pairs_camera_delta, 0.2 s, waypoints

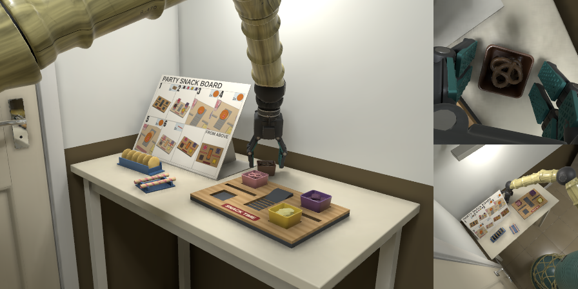R 149 47 1201, 1 89 46, 100 2 -6, 76. Base. Camera 417, 0 -96 -27

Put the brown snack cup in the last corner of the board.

position x=+1 y=+9 z=+2 rotation rx=+0.1 ry=+0.0 rz=-0.1 | base forward=+0 left=+0 turn_left=+0.0
